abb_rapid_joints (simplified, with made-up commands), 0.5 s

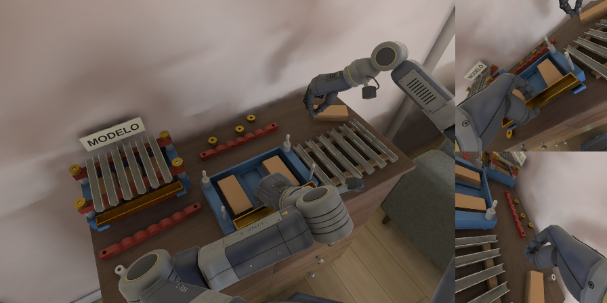R joints 67 48 -63 90 70 -74 -36, 521 -284 999, 9 8 -99, 76 64 12, 0, tips 15 42 124, 24 50 125, 6 52 125, -10 41 60, -21 40 54. L joints 17 49 -98 123 7 -107 84, 345 -7 989, 9 0 -100, -99 10 -9, 20, tips 16 -28 124, 24 -63 125, 6 -64 125, -11 -43 56, -22 -42 51. Torso joints 667. Base. Camera 115 224 1588, 56 -28 -78, -53 -85 -7
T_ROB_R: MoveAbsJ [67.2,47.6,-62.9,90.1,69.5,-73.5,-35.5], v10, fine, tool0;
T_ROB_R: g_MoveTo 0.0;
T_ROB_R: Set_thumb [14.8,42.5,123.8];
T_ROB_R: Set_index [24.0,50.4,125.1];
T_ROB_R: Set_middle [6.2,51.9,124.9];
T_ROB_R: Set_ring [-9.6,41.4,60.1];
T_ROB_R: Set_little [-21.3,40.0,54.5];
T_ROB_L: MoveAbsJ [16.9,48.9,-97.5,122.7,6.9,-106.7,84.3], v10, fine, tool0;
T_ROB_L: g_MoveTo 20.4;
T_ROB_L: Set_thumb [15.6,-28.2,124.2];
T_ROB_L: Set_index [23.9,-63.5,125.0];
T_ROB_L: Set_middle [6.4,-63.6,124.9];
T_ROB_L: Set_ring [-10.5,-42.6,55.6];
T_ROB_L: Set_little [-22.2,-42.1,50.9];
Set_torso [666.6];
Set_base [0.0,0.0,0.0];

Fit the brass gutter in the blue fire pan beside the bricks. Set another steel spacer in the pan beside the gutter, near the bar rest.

T_ROB_R: MoveAbsJ [67.2,47.6,-62.9,90.2,69.5,-73.6,-35.5], v10, fine, tool0;
T_ROB_R: g_MoveTo 0.3;
T_ROB_R: Set_thumb [15.5,45.7,122.7];
T_ROB_R: Set_index [23.3,48.2,124.3];
T_ROB_R: Set_middle [5.9,50.5,123.7];
T_ROB_R: Set_ring [-9.8,41.0,59.7];
T_ROB_R: Set_little [-20.4,40.2,55.0];
T_ROB_L: MoveAbsJ [16.9,48.7,-96.8,121.6,8.5,-105.8,83.1], v10, fine, tool0;
T_ROB_L: g_MoveTo 5.3;
T_ROB_L: Set_thumb [17.2,-44.4,119.7];
T_ROB_L: Set_index [22.5,-55.6,122.5];
T_ROB_L: Set_middle [5.5,-55.7,122.0];
T_ROB_L: Set_ring [-10.7,-42.8,55.5];
T_ROB_L: Set_little [-21.8,-42.1,50.7];
